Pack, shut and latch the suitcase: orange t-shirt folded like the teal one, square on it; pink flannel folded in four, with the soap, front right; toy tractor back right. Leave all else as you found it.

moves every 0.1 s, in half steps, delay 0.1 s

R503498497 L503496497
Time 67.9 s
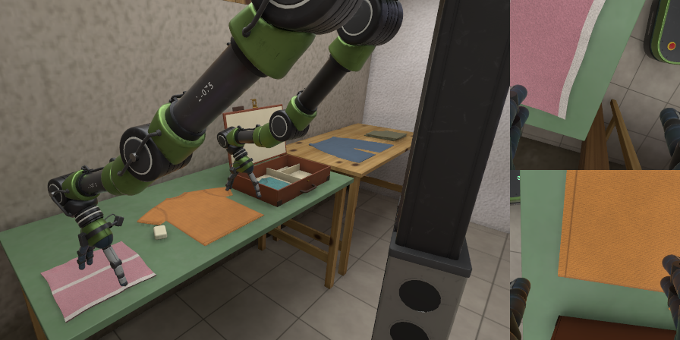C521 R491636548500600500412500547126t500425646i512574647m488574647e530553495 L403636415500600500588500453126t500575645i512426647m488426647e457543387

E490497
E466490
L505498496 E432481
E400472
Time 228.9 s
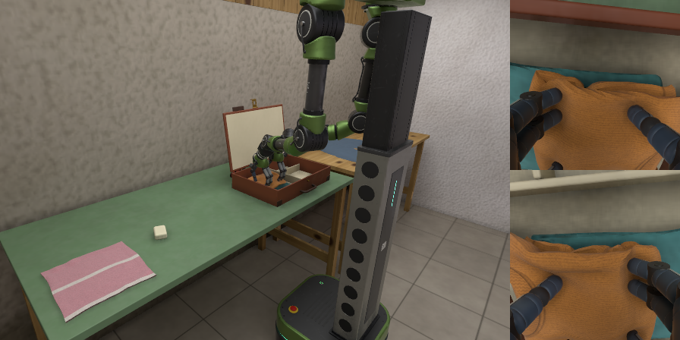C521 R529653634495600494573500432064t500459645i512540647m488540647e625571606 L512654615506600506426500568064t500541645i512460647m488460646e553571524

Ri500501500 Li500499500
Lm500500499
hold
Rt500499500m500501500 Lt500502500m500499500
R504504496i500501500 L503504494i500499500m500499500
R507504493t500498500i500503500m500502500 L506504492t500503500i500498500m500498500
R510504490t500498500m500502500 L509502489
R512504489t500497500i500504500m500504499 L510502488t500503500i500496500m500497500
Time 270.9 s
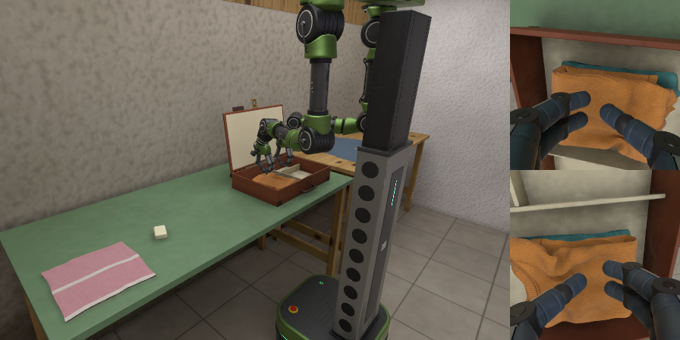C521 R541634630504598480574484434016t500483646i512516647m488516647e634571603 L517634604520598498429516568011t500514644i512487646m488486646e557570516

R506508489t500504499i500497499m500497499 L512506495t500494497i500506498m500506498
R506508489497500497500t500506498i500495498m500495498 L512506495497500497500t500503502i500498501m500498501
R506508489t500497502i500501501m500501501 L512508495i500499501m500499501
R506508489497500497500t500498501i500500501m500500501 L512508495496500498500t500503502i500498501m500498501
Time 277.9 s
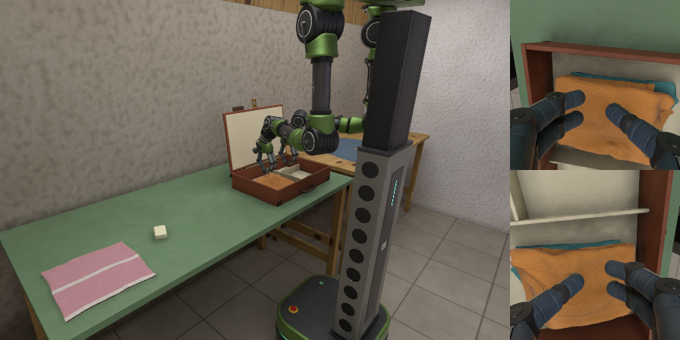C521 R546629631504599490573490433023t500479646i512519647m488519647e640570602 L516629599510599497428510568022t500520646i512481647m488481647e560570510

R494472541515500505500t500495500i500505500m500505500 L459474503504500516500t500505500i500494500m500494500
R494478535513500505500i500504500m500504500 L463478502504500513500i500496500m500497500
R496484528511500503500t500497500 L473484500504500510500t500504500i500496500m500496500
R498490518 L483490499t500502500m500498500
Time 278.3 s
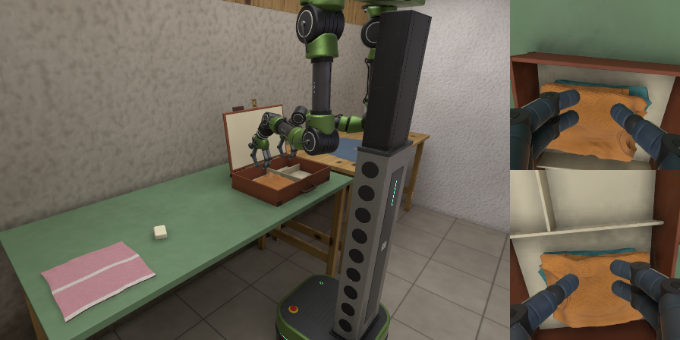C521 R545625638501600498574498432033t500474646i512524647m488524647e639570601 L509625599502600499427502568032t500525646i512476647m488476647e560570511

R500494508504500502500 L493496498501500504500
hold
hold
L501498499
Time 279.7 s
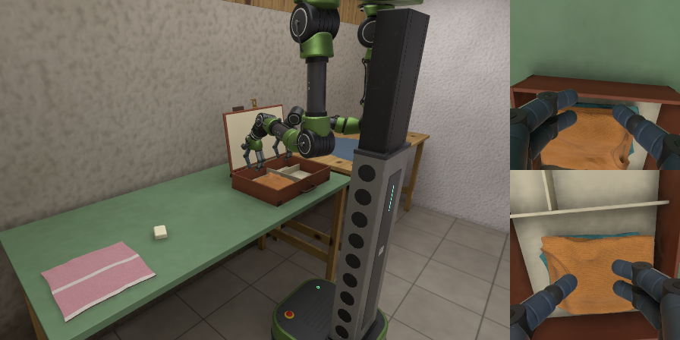C521 R536624628500600499574499433034t500474646i512525647m488525647e631570590 L499624588500600500427501568034t500526646i512475647m488475647e552570499

B495542500
B494546500
B494549501
B494553501
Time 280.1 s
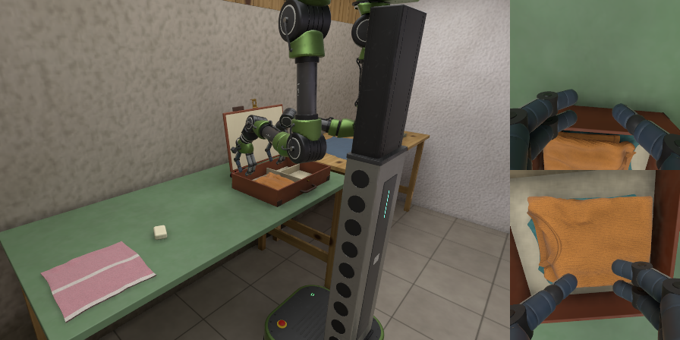C521 R525625612500600499574499433034t500474646i512525647m488525647e620570574 L488624572500600499427501568034t500526646i512475647m488475647e540570484

B493557501
B492560501
B492562501
B492564500
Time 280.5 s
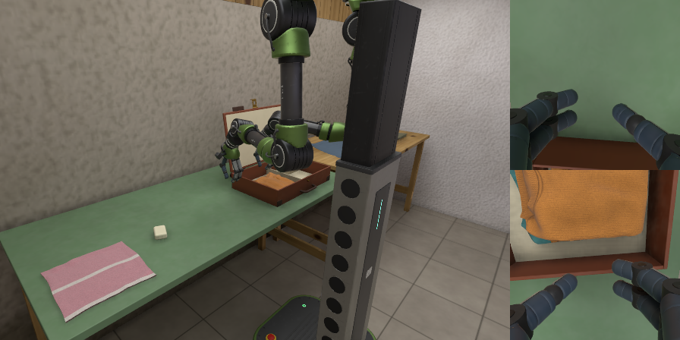C521 R510625591500600499574499433034t500474646i512525647m488525647e605570553 L473624551500600500427501568034t500526646i512475647m488475647e526570463

B492567501
B492569501
B491570501
B491571501
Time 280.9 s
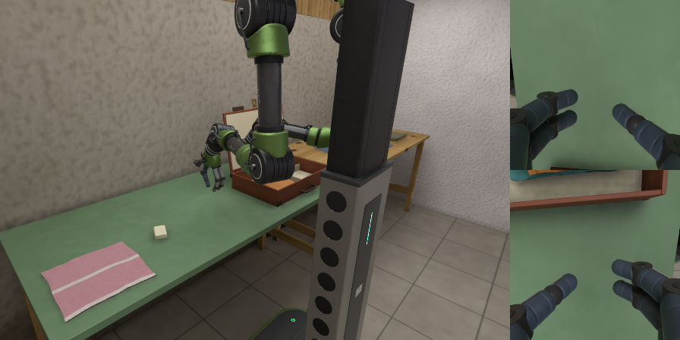C521 R492625567500600499574499433034t500474646i512525647m488525647e587570529 L455624527501600500426501568034t500526646i512475647m488475647e509570439

B491572501
B491572501
B491571501
B491571501
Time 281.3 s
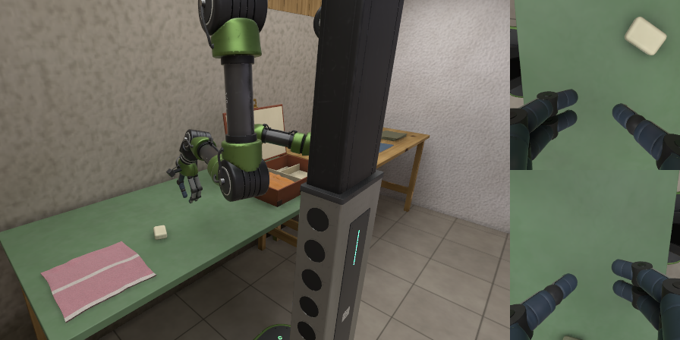C521 R474625541500600499575499433034t500474646i512525647m488525647e569570504 L437624501501600500426501568034t500526646i512475647m488475647e491570413

B491570501
B491569501
B492567501
B492565501
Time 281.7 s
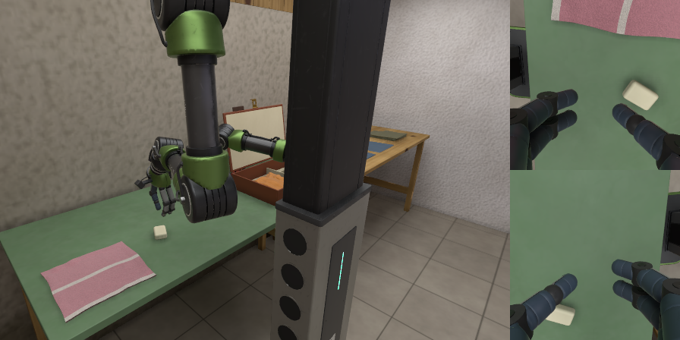C521 R457625517500600499575499434034t500474646i512525647m488525647e552570480 L420624476501600500426501567034t500526646i512475647m488475647e474570388

B492563501
B493560501
B493557500
B493553500
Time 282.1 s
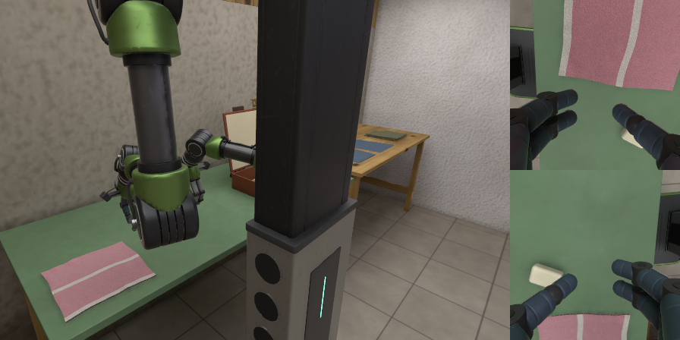C521 R441624495501600500575499434034t500474646i512525647m488525647e537570458 L405624454501600500426501567034t500526646i512475647m488475647e459570367

B494550501
B495546501
B495542501
B495538500
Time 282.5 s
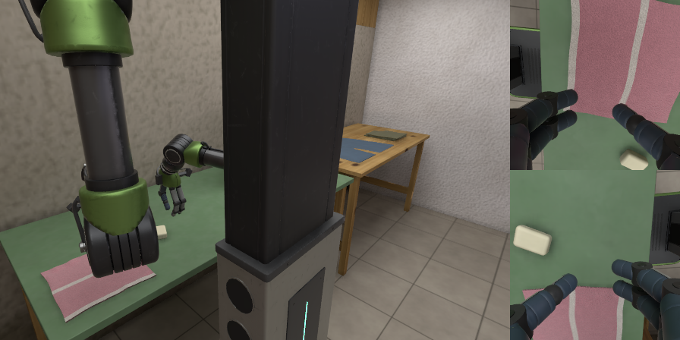C521 R429624478501600500575499434034t500474646i512525647m488525647e525570442 L393625437501600500426501567034t500526646i512475647m488475647e447570350

B496533500
B496528500
B497523501
B498518501
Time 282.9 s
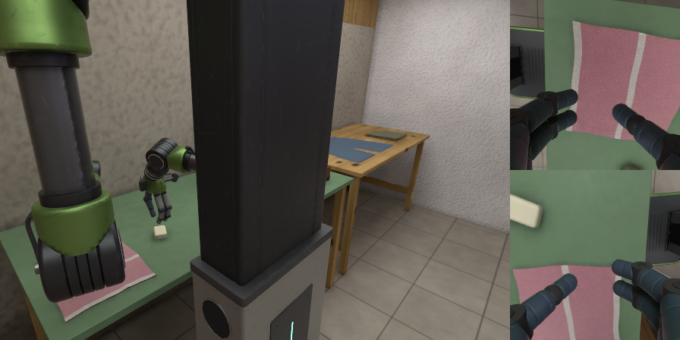C521 R422624468501600500575499434034t500474646i512525647m488525647e518570431 L386625427501600500426501567034t500526646i512475647m488475647e440570340

B499513500
B499508500
hold
hold
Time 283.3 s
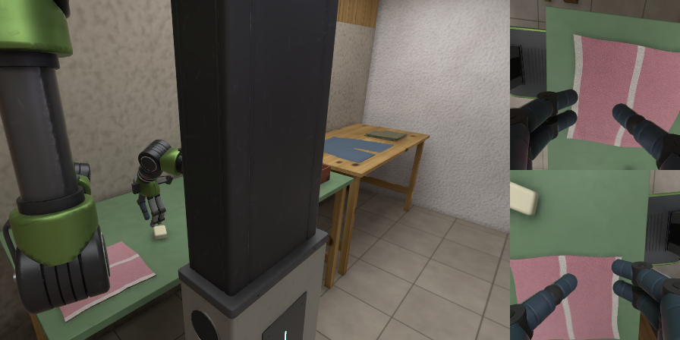C521 R420625464501600499575499434034t500474646i512525647m488525647e516570428 L383625423501600500426501567034t500526646i512475647m488475647e438570336

hold
R503504500 L503504500
R501516499e500518500 L501516499e500518500
R500534497e500536500 L500534497e500536500
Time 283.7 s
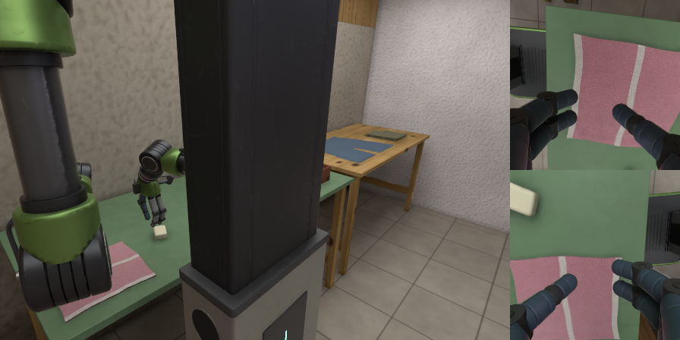C521 R420626465500600499575499434034t500474646i512525647m488525647e516571428 L384625424500600500426501567034t500526646i512475647m488475647e438570337

R500550497e500550500 L500552497e500550500
R501562499e500552500 L501562499e500552500
R501560499e500552500 L501560499e500552500
R503554500e500552500 L503554500e500552500
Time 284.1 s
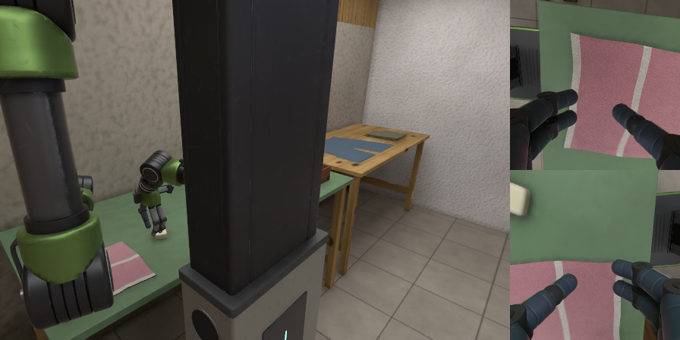C521 R420635465500600499575499434034t500474646i512525647m488525647e516579428 L384635424501600500426501567034t500526646i512475647m488475647e438579337

R501550499e500552500 L501550499e500552500
R501548499e500552500 L501548499e500552500
R501546499e500552500 L501546499e500552500
R501536499e500550500 L501536499e500550500
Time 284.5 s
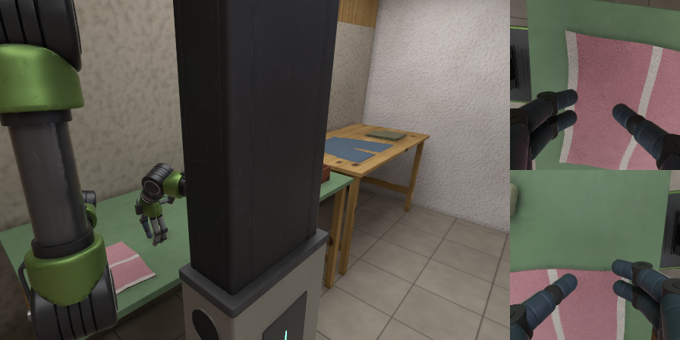C521 R420644465500600499575499434034t500474646i512525647m488525647e516588428 L384644424501600500426501567034t500526646i512475647m488475647e438588337

R501522499e500534500 Le500534500
hold
R501500499
hold
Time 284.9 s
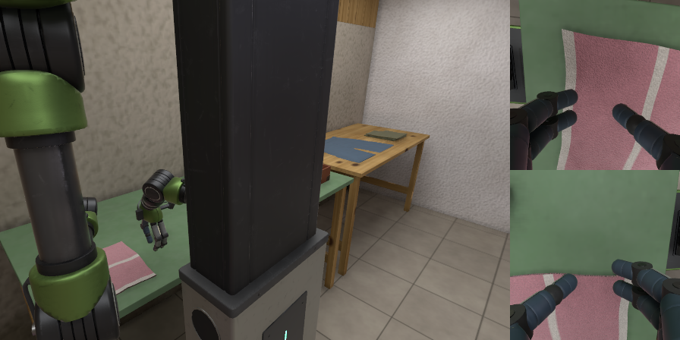C521 R420647465500600499575499434034t500474646i512525647m488525647e516593428 L384647424501600500426501567034t500526646i512475647m488475647e438592337

hold
R496500501 L496500501
R487500506t500501500 L487500506i500501500
R474500516 L472500517
R461500522m500499500 L459500523t500499500m500501500
R450500528 L446500530
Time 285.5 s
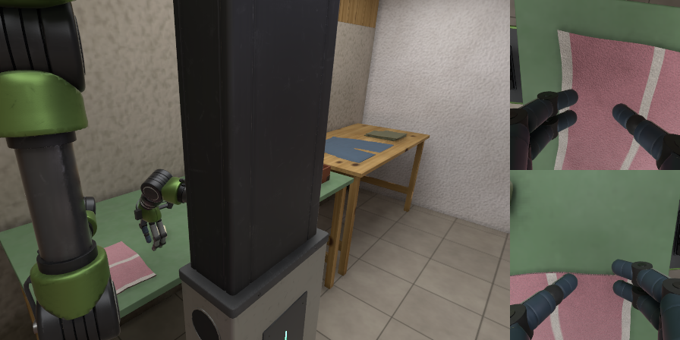C521 R417647466500600499575499434033t500474646i512525647m488525647e511593429 L381647426501600500426501567034t500526646i512475647m488475647e436593340

R443500532t500501500i500499500 L439500533
R440500532500502500500 L437500535
R442500531 L439500533i500501500
R445500528501502501500 L443500532
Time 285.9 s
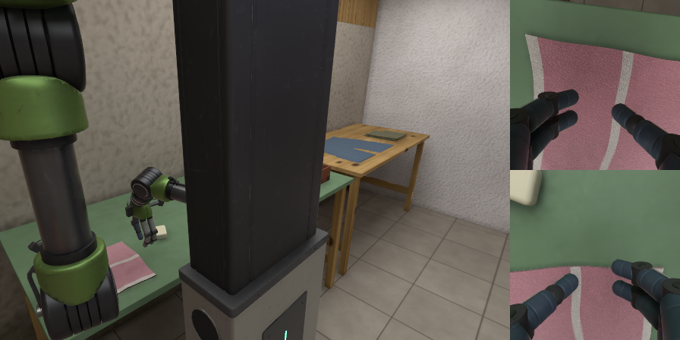C521 R407647472501600499575499434032t500475646i512524647m488524647e500593433 L370647431501600499426501567033t500525646i512476647m488476647e431593350

R449500527 L444502531501502501500
R450502526 L447502528
R453502526t500501500i500499500 L450504528t500498500i500501500m500501500
R456504523m500499500 L453504526t500499500
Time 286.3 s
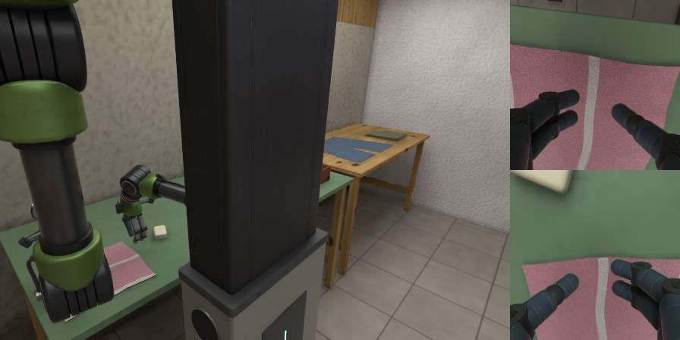C521 R398648477500600500574499433032t500475646i512524647m488524647e491592436 L360648437501600500426501568032t500525646i512476647m488476647e425593357

R458504522 L455504524t500499500
R459504518i500499500 L458504522m500501500
R461504516501502501500t500501500 L459504520t500499500i500501500
R464504516m500499500 L464506519m500501500
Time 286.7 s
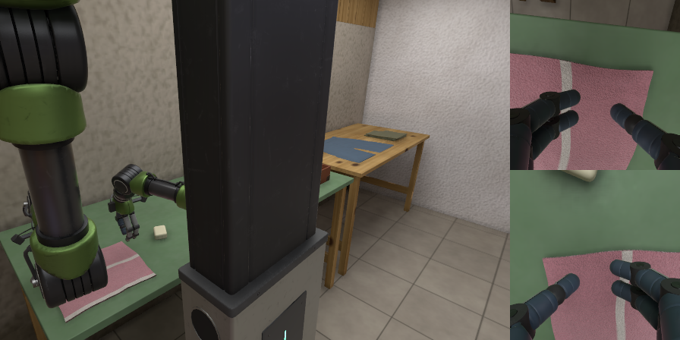C521 R390649481500600500574499433030t500476645i512523647m488523647e483591439 L352649441501600500426501568030t500524646i512477647m488477647e419592363

R467506514 L465506518
R469508514i500499500m500499500 L469508517m500501500
R471510513 L472512514
R474524510 L474524513
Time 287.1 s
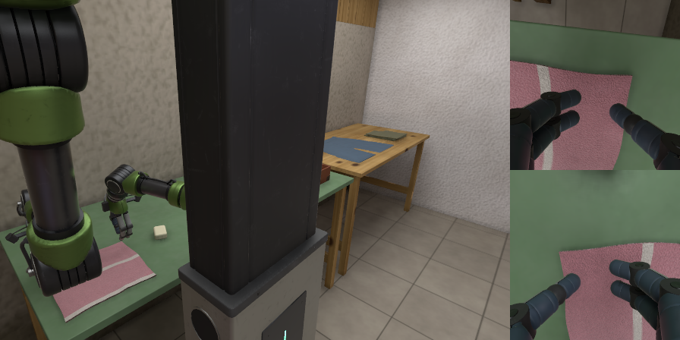C521 R384650483500600500574500432028t500477645i512522647m488522646e477589442 L346650445501600500426501568028t500523646i512478647m488478647e415590368

R475538509 L475538511
R484546503 L483544508
R491544502 L491544502
R497534500 L497534500
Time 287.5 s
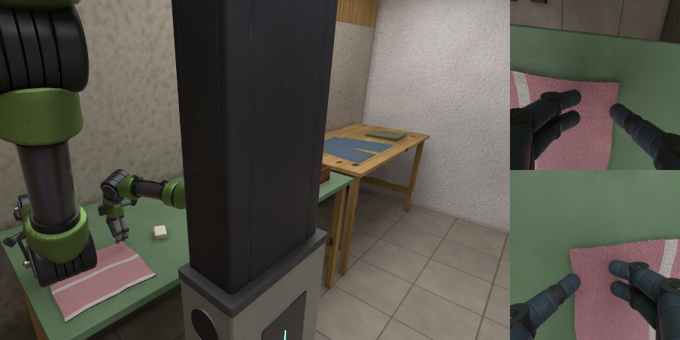C521 R380657485500600500574500432028t500477645i512522647m488522646e473587443 L342657446501600500426501568028t500523646i512478647m488478647e411589371

R500522500 L501522499
hold
hold
L501500499
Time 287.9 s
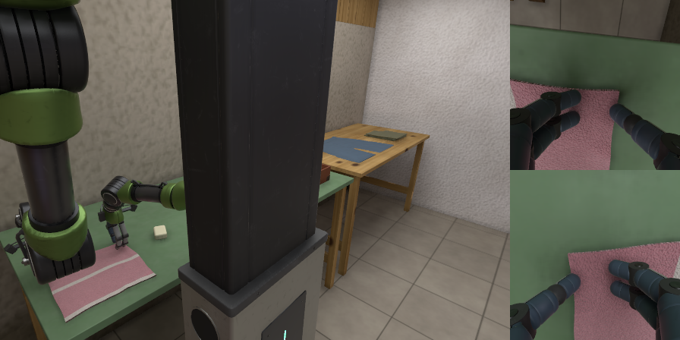C521 R379661485500600500574500432028t500477645i512522647m488522646e472587443 L341661446500600500426500568028t500523646i512478647m488478647e411589371

hold
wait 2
R501502499 L503500500
R501504499 L503502500
R501506499 L501504499
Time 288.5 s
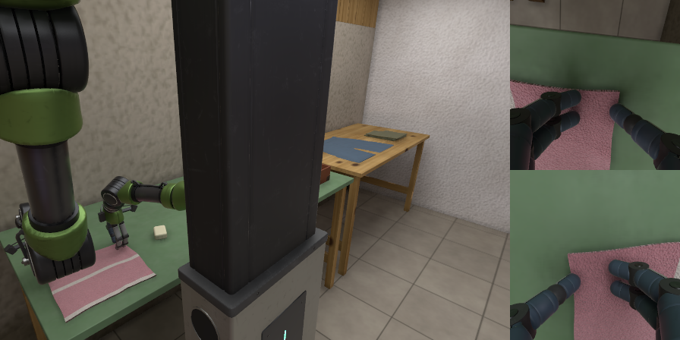C521 R379661485500600500574500432028t500477645i512522647m488522646e472587443 L341661447500600500426500568028t500523646i512478647m488478647e411589371

R503506500 L501502499
R503508500
R503508500 L501500499
R501508499 L501502499
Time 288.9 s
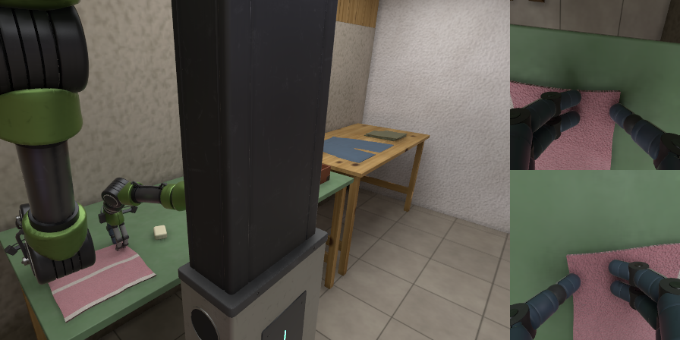C521 R379662485500600500574500432028t500477645i512522647m488522646e472587444 L341662446500600500426500568028t500523646i512478647m488478647e411589371

R501508499 L501504499
hold
Rm500499500
L501502501
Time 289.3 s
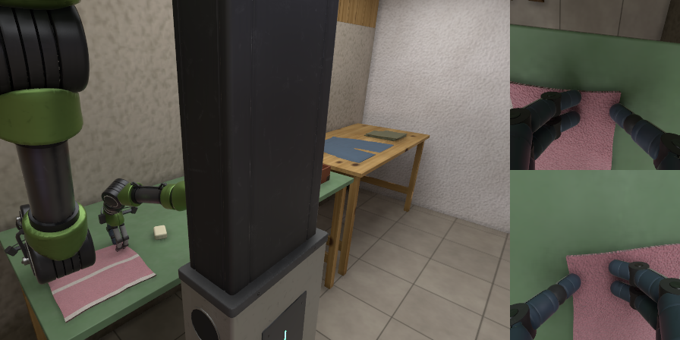C521 R379663485500600500574500432028t500477645i512522646m488522646e471586444 L341662446500600500426500568028t500523646i512478647m488478647e411588372

R504504499 L500504500
hold
L501502499
hold
Rm500499501
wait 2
R501506499 L501504499
Rm500499500 Lt500499500i500501500
Rt500505499i500497500m500495499 Lt500495498i500504499m500504499
Rt500509497i500493498m500492498 Lt500490497i500507498m500507498
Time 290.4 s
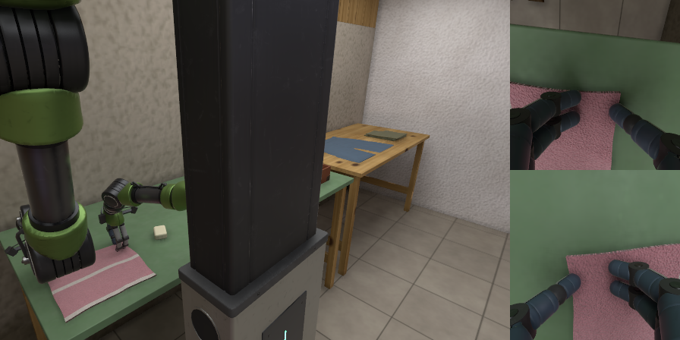C521 R379663485500600500574500432027t500477645i512522646m488522647e471587444 L341663446500600500426500568027t500522646i512478647m488478646e411588372

Rt500512496i500490497m500490497 L501504499t500488496i500509497m500509497
Rt500512496i500490497m500490497 Lt500489496i500509497m500509497
Ri500493498m500492498 L501502499t500490496i500509497m500509497
R504502499t500503500i500497500m500496500 L503502500t500495499i500505500m500505500
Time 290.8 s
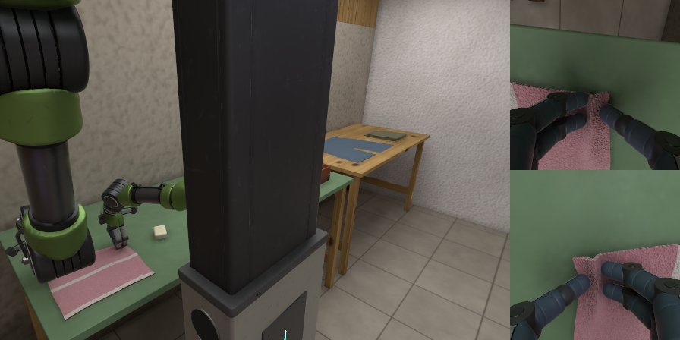C521 R379663485500600500574500432005t500490641i512512644m488512644e471587444 L341663446500600500426500568006t500510641i512487643m488487643e411588372

R504502499t500499501i500500501m500499501 Lt500500501i500501501m500501501
R504504499t500497502i500501502m500501501 L501502499t500503503i500499502m500499502
Rt500497502i500502502m500502501 Lt500503503i500498502m500498502
R503506500t500497502i500503502m500503502 L501504499t500504503
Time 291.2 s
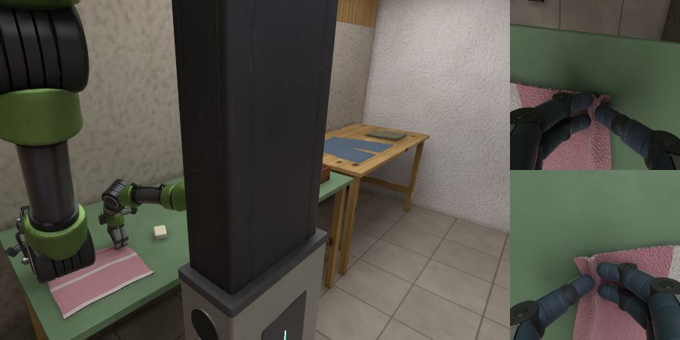C521 R379663485500600500574500432003t500490642i512510644m488510644e471587444 L341663446500600500426500568003t500509642i512490644m488490644e411588372

Rt500497502
Rt500497502
Rt500496502i500504502m500504502 Lt500503501i500497501m500497501
Rt500495502i500505502m500505502 Lt500505502i500495502m500495502
Rt500494502i500506502m500506502 Lt500507502i500494502m500494502
R504506499m500507502 Lt500507502i500494502m500494502
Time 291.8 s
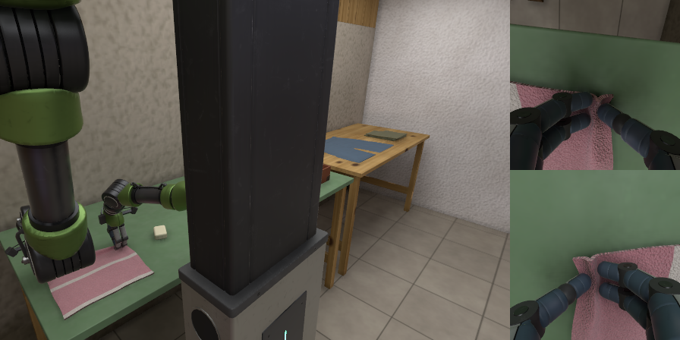C521 R379663485499600500574501432007t500487644i512512645m488511645e471586444 L341663447500600500426500568007t500512644i512488645m488488645e411588372

Rt500494502i500506502m500507502 Lt500507501i500494502m500494502
Rt500496502m500505502 Lt500505501i500496502m500496502
Ri500504502 L503504497i500496502m500496502
Rt500497501i500504502m500504502 Lt500499500i500499501m500499501
R506506497t500496501 L503506497t500493498i500503499m500503499
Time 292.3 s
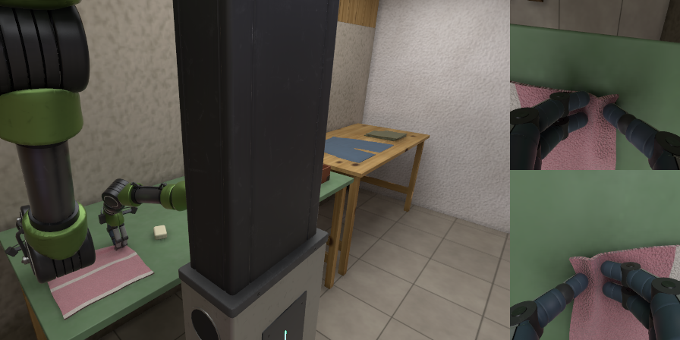C521 R379663485499600500574501432012t500485645i512514646m488514646e471587444 L341663447500600500426500568014t500517645i512486646m488486646e411588372

Rm500504502 Lt500488496i500507498m500507498
hold
Rt500499500i500502501m500502501 Lt500492497i500507498m500506498
Rt500507498i500496499m500496499 Lt500494497i500506498m500506498
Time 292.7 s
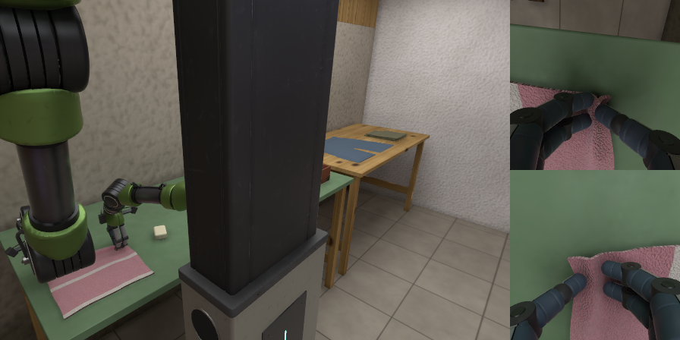C521 R379663485499600500574501432015t500483645i512515646m488515646e471587444 L341663446500600500426500568000t500508642i512491644m488491644e411588372

R503506497t500514494i500490496m500490496 Lt500496499i500504499m500504499
Rt500519492i500486495m500486495 Lt500497500i500503500m500503500
Rt500517491i500486494m500486494 Lt500496498i500504499m500504499
Rt500514493i500488495m500488495 Lt500490495i500508497m500509497
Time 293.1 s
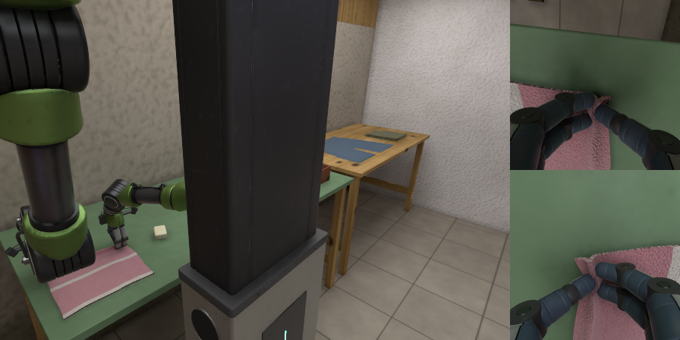C521 R379663485500600500574500432000t500493642i512508644m488508644e471587444 L341663446500600500426500568000t500507642i512492644m488491644e411588372

R503504500i500489496m500489496 Lt500491496m500508497
Rt500512494i500490496m500490496 Lt500492497i500506498m500507498
R503506500t500511495m500491497 Lt500493497
Ri500491497 L501504499m500506498
Rt500510496i500492497m500492497 Lt500494498i500505499
Lt500495498i500504499m500504499
Rt500513494i500490496m500490496 Lt500493497i500505498m500506498
Rt500517491i500486494m500486494 L501506499t500487494i500510496m500510496
Rt500520488i500483492m500484492 Lt500484491i500512494m500513494
Rt500522487i500481491m500482491 L501504499t500477486i500518491m500519491
R503504500t500522486m500482491 Lt500477485i500519490m500520490
hold
R503506500m500482491 L501504499
hold
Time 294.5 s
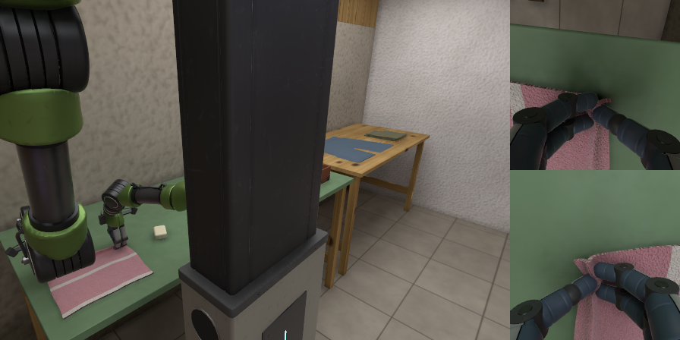C521 R379663485500600500574500432000t500493642i512507644m488507644e471587444 L341663446500600500426500568000t500506642i512494644m488493644e411588372

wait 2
R504500499 L501500499
R504496499 L501496499
R506486497501502501500 L504486496500500503500
R509474495 L507474493501502504500
R510462491504500502500 L510464491504502504500
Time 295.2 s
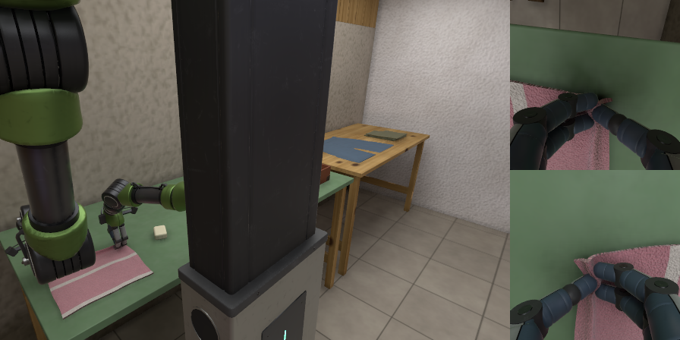C521 R380662485499600500573501432000t500493642i512507644m488507644e473587443 L342662446499600500426499568000t500506642i512494644m488493644e412589371

R513458488505500503500 L513458488504500504500
R515458487505500506500 L516458485505500506500
R518460484507500507500 L517458483507500507500
R519460483507500507500 L520460480507500507500
